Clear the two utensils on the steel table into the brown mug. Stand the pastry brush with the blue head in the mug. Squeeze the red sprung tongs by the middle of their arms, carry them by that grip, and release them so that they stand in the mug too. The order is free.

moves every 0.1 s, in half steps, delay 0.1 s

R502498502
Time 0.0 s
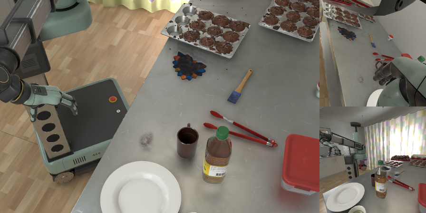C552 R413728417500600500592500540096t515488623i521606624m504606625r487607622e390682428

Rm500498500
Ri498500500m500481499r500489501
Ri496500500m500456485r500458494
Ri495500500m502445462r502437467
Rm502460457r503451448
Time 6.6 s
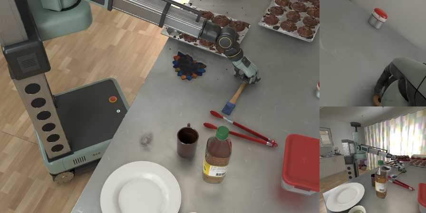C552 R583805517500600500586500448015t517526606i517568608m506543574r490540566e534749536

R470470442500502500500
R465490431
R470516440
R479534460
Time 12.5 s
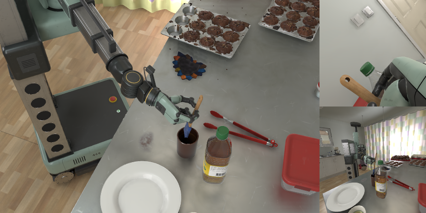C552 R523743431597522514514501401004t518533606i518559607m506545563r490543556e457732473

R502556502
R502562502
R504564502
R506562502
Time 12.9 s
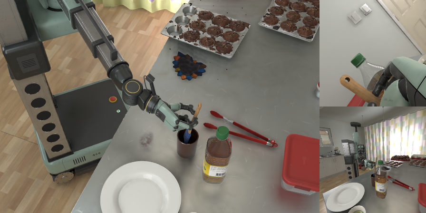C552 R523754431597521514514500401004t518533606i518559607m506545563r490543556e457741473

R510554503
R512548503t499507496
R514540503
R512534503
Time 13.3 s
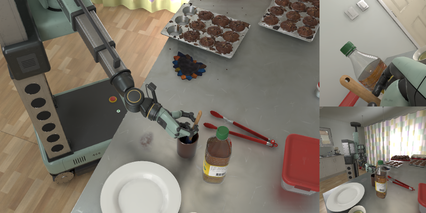C552 R525764431597521514514500401004t517533606i518560607m506545563r490543556e458749472

R510526503
R508520503
R506512502
hold
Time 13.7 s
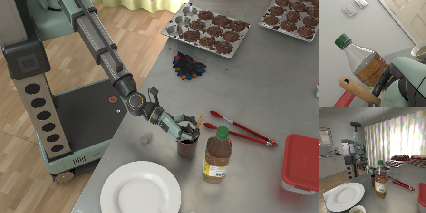C552 R526769431597521514514500401004t517533606i518560608m506545563r490543556e459754472

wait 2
Rt500503498i501495498
R502502500t499500500i500499500
Rt500499500i500501500
hold
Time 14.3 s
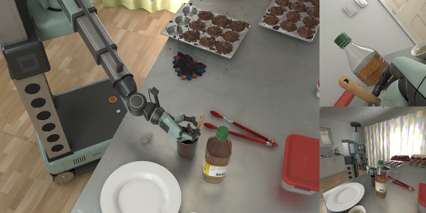C552 R526769431597521514514500401004t517533606i518560608m506545563r490543556e460755472

R500500502t500499500i500501500
Rt500498500i500502500
Rt499495501i499505500m500500501
R498498502t500492501i499508500m500499505r500498505
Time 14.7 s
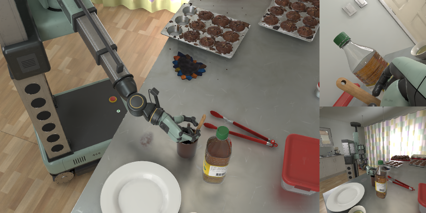C552 R526770431597521514514500401006t517532606i518561608m506545563r490543556e460755472

R478490498t500493501i499507500m500500506r500499505
R458480499500500504500t500496500m500500506r500500506
R452460505501500510500i500502500m500500506r500499505
R457444513503502518500m500499505r500499505
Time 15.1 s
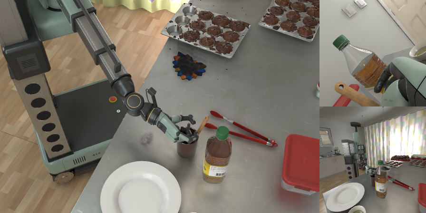C552 R523768431597522514514500401018t517523607i517570608m506544569r490542561e457754472

R473432518502504522500r500499503
R485428519500506524500
R495434516498506522500
R499444514497506518500
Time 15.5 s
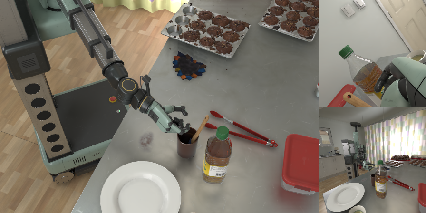C552 R517758433594533513512503401019t517523607i517570608m506543574r490540566e452739476

R501464508
R502482504500502506500
R502494502500500502500
hold
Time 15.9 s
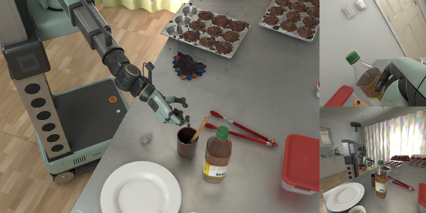C552 R516751435591540510509503400019t517523607i517570608m506543574r490540566e453730479

hold
hold
Rt501498504i499504506m500500505
Rt501489513i500515515m499505523
Rt500476517i501527516m498527543
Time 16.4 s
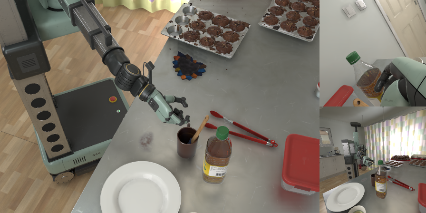C552 R516751435591541510510503400020t517523608i517572610m506543575r490540566e453730479

Rt499470511i507527508m499552543
Rt500478503i506517501m500555525
Rt498489499i505507499m502534506
Rt498495499m502516500
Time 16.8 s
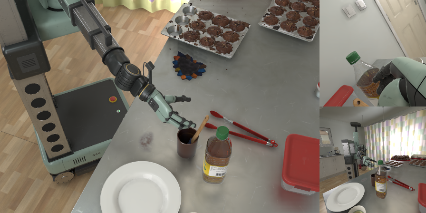C552 R516751435591541510510503400089t517492624i522603625m505590626r490540566e453730479

Ri501500500
hold
hold
R518482503499496508500t500505501i500499500m500499499
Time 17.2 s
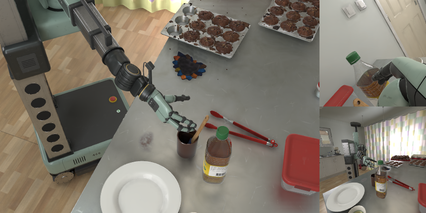C552 R516751435591541510510503400096t515488623i523604625m507606626r490540566e453730479

R534464506497494516500t500509502i500496501m500496500
R551444510496492524500t500511501i500493500m500493500
R563438512496492530500t500511500i501493499m500490500
R575442517498494536500t500511500i501494499m500489500
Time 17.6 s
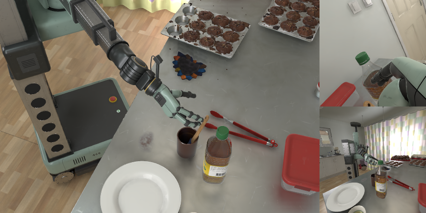C552 R521746435587548512512502401089t515496625i523598627m507602625r490540566e458723478

R587454524501498540500t500505500i500494499m500489500
R596476529505502544500t500505500m500490500
R604498531507508549500t500504500i500496500m500495500
R608526533508514553500t500501500i500499500m500499500
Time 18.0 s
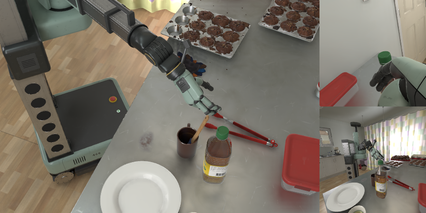C552 R537739440571569514513507401066t515507624i523589625m506587625r490540566e475708479

R606548535508520553500t500510500i500494500m500496500r500500499
R598568537509526551500t500501500i500499500m500499500r500500501
R588582538507532549500t500502500i500498500m500498500r500500501
R577592539503536546500t500497500
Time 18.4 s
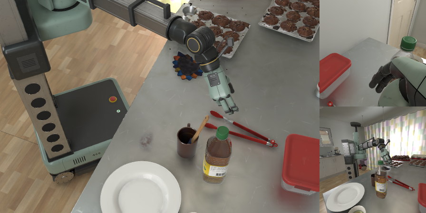C552 R554749446548587511497515401058t515512625i524585625m507584625r490540566e505704483

R567596541499538546500t500498500
R552586534497534540500
R538572527496530532500
R527562520496526526500m500501500
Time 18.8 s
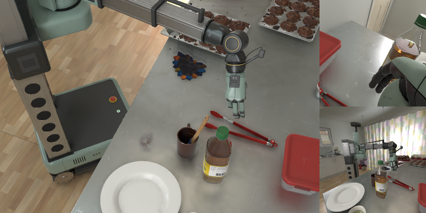C552 R565766452525597503472510405059t515510625i524585625m507584625r490540566e532713491

R525560518494524524500
R523556516494524524500
R517542511495518518500
R510522507
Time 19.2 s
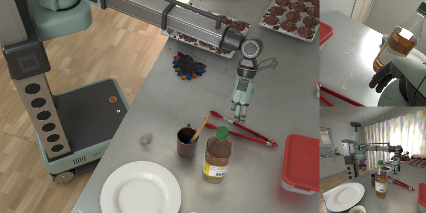C552 R568777454511599497457502410060t515510625i524585625m507585625r490540566e548723494

hold
R500498502500500502500
R500498502
Ri500499500m500499500
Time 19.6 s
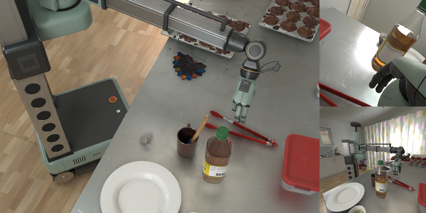C552 R569778455508600496454500411060t515510625i524585625m507585625r490540566e552726495

R498518494t500501500
R495546486t501511499i500495500m500495499r500500498
R493570479t500501500i500498500m500498500r500500499
R493580479t500506500i500496500m500496500
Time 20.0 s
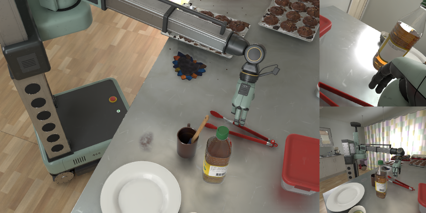C552 R568783453507600496454500411051t515515624i524582625m506582625r490540565e552729494

R495574486t499497500i501500500m500500501r500500501
R497566492t500498500i500501500
R498552498i500501500m500501500
R500540500
